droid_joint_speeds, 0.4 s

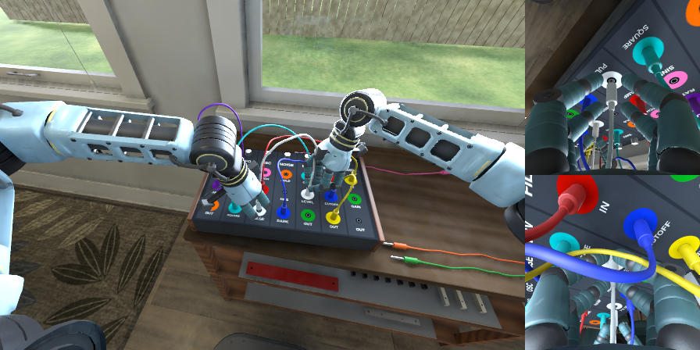R joints 86 27 -86 80 -80 85 22, 508 -60 99, -13 24 -96, -86 -50 -1, 2, tips 19 -10 129, 19 8 128, -19 11 129, -19 -9 129. L joints 103 47 -105 126 -96 67 126, 414 87 109, 21 -20 -96, 70 71 1, 17, tips 18 16 131, 19 -17 131, -19 -18 131, -19 17 131. Torso joints 598. Base. Camera 131 14 536, 66 12 -75, 18 -98 0

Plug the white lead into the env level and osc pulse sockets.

[0.09, -0.02, 0.02, 0.00, 0.03, 0.10, 0.05, 0.92, 0.000, -0.005, 0.002, 0.000, 0.007, 0.002, 0.000, 0.007, 0.003, 0.000, -0.006, 0.003, 0.06, -0.02, 0.06, -0.04, 0.19, 0.14, -0.06, 0.84, 0.000, 0.002, 0.000, 0.000, 0.000, 0.000, 0.000, 0.000, 0.000, 0.000, 0.000, 0.000, 0.000, 0.000, 0.000, 0.000]
